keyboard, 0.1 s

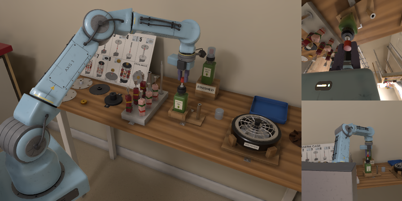R 135 508 901, 0 100 0, 78 0 -62, 18. Base. Camera 701, 0 56 83, 100 1 0

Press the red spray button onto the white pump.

> a1 f2 x17
